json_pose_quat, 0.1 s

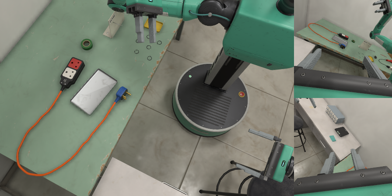R 412 -410 499, 78 38 -49, 62 -52 59, 41. L 580 7 341, -9 -97 -24, -96 2 27, 110. Camera 809 -270 1097, -34 -11 -93, -36 93 2
{"right": {"position": [0.412, -0.410, 0.499], "rotation": [0.071, 0.715, 0.485, 0.499], "gripper": 0.041}, "left": {"position": [0.580, 0.007, 0.341], "rotation": [0.511, 0.605, -0.502, 0.348], "gripper": 0.110}}

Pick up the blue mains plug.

{"right": {"position": [0.425, -0.420, 0.481], "rotation": [0.110, 0.700, 0.572, 0.412]}, "left": {"rotation": [0.511, 0.605, -0.502, 0.349]}}
